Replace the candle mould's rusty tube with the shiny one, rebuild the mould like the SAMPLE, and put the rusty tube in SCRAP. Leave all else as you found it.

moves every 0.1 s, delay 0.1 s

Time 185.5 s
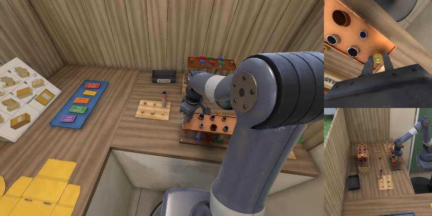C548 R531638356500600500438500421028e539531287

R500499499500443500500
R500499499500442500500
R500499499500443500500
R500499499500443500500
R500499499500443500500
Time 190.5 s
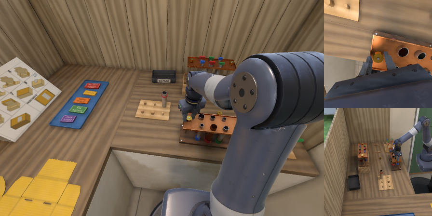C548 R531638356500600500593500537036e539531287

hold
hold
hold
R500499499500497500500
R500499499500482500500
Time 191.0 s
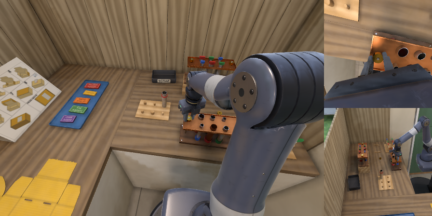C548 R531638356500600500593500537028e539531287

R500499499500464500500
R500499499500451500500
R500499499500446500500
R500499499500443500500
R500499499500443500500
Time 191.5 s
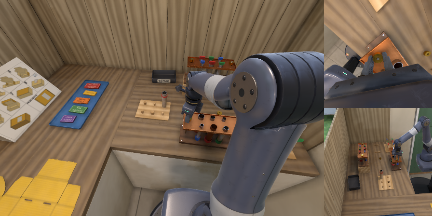C548 R531638356500600500550500587028e538531287

R500499499500443500500
R500499499500443500500
R500499499500442500500
R500499499500442500500
R500499499499444500500
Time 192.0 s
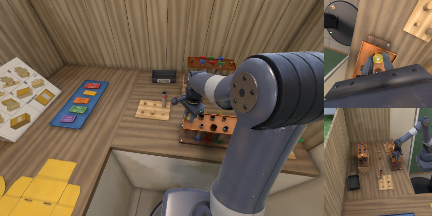C548 R531638356500600501439500579028e538531287

R500499499499443500500
R500499499500442500500
R500499499500443500500
R500499499500443500500
R500499499500443500500
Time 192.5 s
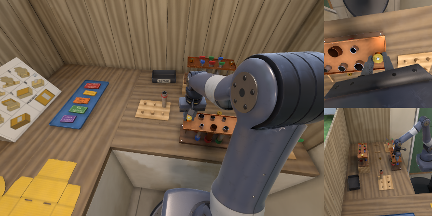C548 R531638356500600500401500485028e539531287

R500499500500442500500
R500499500500443500500
R500499500500443500500
R500499499500443500500
R500499499500442500500
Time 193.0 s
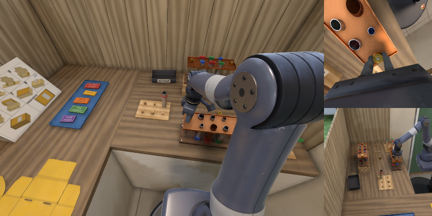C548 R531638356500600500465500406028e539531287

R500499499500443500500
R500499499500443500500
R500499499500443500500
R500499499500443500500
R500499499500443500500
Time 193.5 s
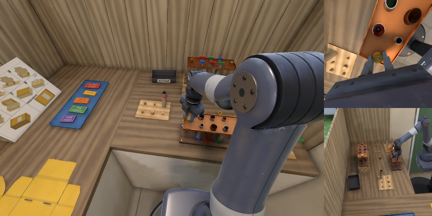C548 R531637356500600500566500425028e539531287

R500499499500451500500
R500499499500460500500
R500499499500476500500
hold
hold
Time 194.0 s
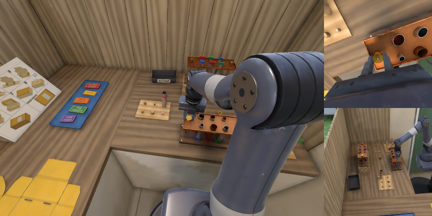C548 R531637356500600500599500485028e539531287

hold
R500499499500500500515
R500499499500500500508
hold
hold
R501500500500510500500
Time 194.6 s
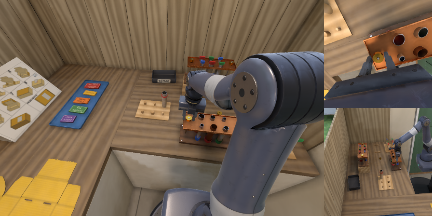C548 R531637356500600500599500485036e539531287

R501500500500527500500
R501500499500542500500
R501499499500551500500
R501499499500555500500
R500499500500556500500
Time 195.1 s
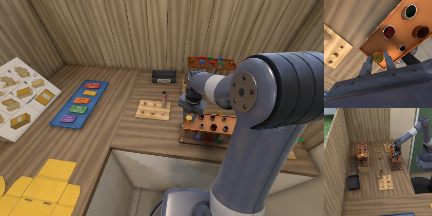C548 R531637356500600500575500434036e539531287

R500500499500555500500
R501500499500555500500
R501499499500556500500
R501499500500557500500
R500500500500556500500
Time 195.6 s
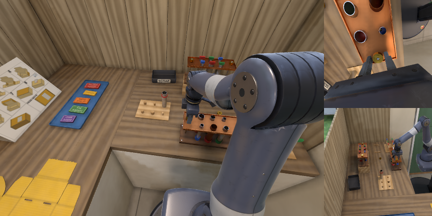C548 R531637356500600500492500400036e539531287

R500500499500557500500
R500499499500556500500
R501499499500556500500
R501500499500552500500
R501500499500545500500
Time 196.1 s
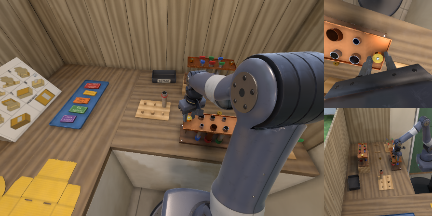C548 R531637356500600500409500459036e539531287

R500499500500531500500
R500499500500514500500
hold
R501500499500500500500
hold
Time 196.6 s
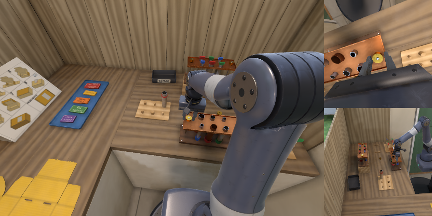C548 R531637356500600500401500515036e539531287

R501500499500500500484
hold
hold
hold
R500499499500491500500
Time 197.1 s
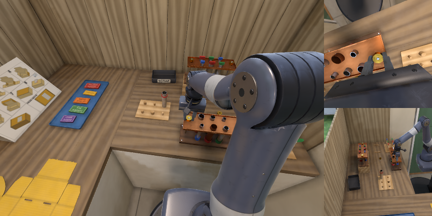C548 R531637356500600500401500515028e539531287

R500499499500474500500
R500499499500459500500
R500499499500450500500
R500498499500445500500
R500498499500445500500
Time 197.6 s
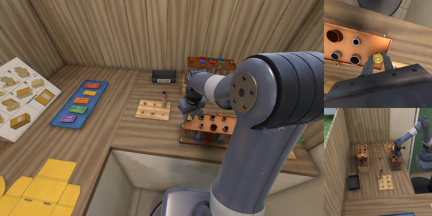C548 R531637356500600500408500461028e538531287

R500498499500445500500
R500498499500444500500
R500498499500444500500
R500498499500445500500
R500497499500445500500
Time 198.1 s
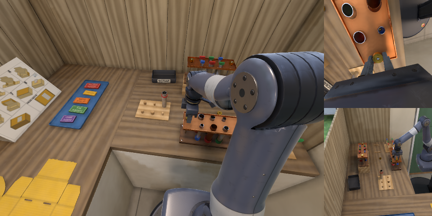C548 R531637356500600500497500400028e538531287

R500497499500444500500
R500497499500446500500
R500497500500445500500
R500497500500448500500
R501498499500455500500
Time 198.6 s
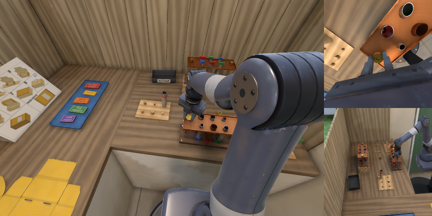C548 R531637356500600500584500446028e539531286

R501499499500470500500
R501499499500486500500
hold
hold
R500488499
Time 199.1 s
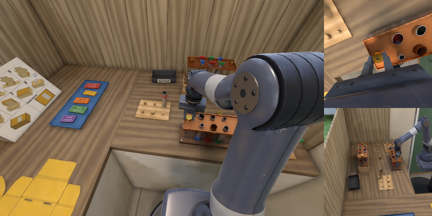C548 R531637356500600500598500480028e539530286

R501476500
R502471504500502500500
R504475510499505500500
R509481525499512500500
R513488539500518500500
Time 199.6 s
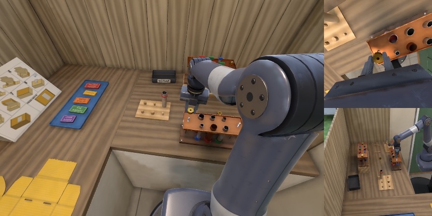C548 R532625359500600500597500475028e539529283

R516495548500525500500
R517499551501530500500
R517502551501531500500
R516505549501531500500
R514515542501530500500
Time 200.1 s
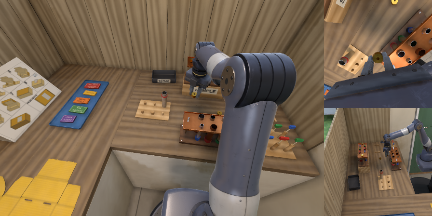C548 R540623386500600500572500431028e541539303

R511527532501527500500
R507540518500526500500
R503550508500526500500
R501554501501526500500
R500554499501526499500
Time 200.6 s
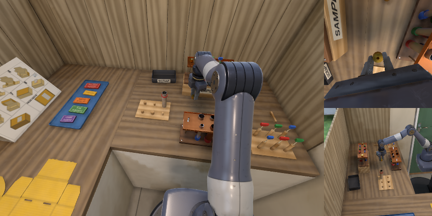C548 R544640398500600499534499406028e543553319

R500548498501523500500
R500542498500521500500
R501534499500517500500
R501525499500511500500
R501517499501506500500
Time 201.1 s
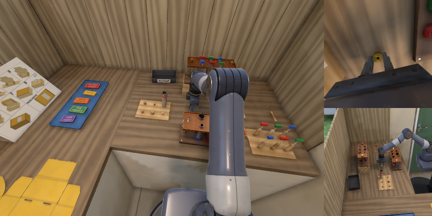C548 R544665398500600500493500400028e543562327

R500512499
R500506499500500500500
hold
hold
R500503499500500500514
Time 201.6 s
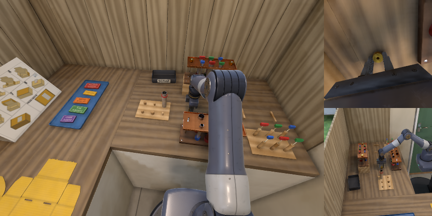C548 R544671398500600500487500401028e544564329

R500503499500500500511
hold
hold
R500491499
R500478499
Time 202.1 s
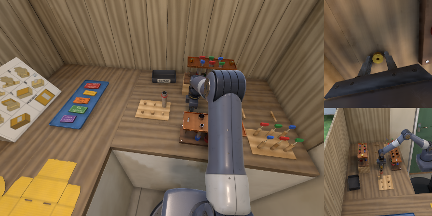C548 R544671398500600500487500401039e543565329

R501463499
R501452499
R501446499
R500444499
R501445496
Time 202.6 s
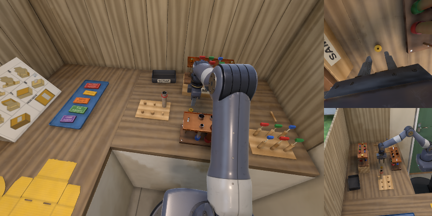C548 R544648398500600500487500401039e543556322

R502450489
R503458478
R505473464
R507486453
R507496447
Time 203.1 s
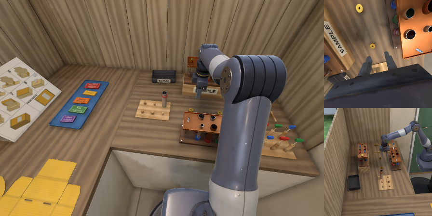C548 R546627386500600501487501401039e544543308

R507500444
R508501443
R508502442
R507503444
R507506448
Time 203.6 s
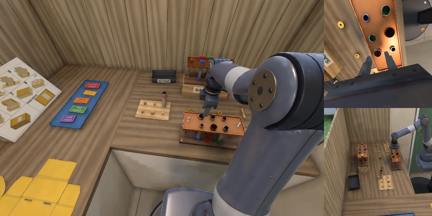C548 R550628357500600501487501401039e544530285

R507513455
R505518468
R502521484
R501520495
R500518498
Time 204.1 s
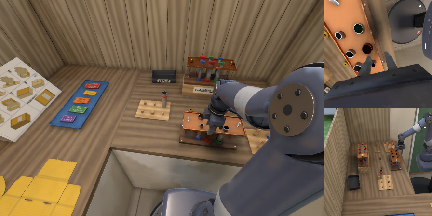C548 R552636340500600500487500401039e544526273

R500512499
hold
hold
hold
R501500500500500500461
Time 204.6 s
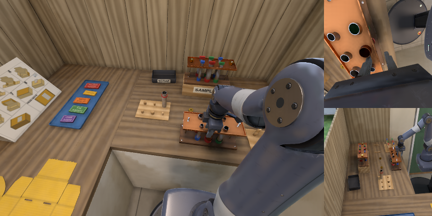C548 R552641339500600500487500401039e545527276

hold
hold
hold
hold
hold
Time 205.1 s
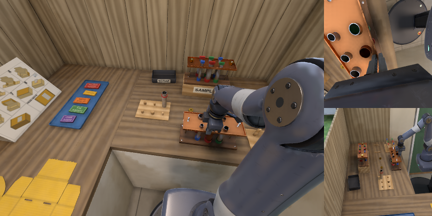C548 R552641340500600500487500401003e545527276

R500499499
hold
R500495499
R500487500
R501481500
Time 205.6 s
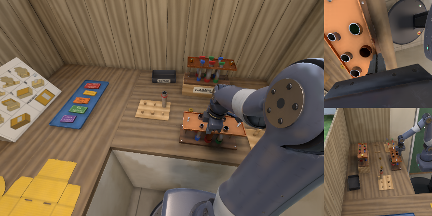C548 R552640339500600500487500401002e545527276

R501478500
R501478499
R500479500
R500485500
R500493500
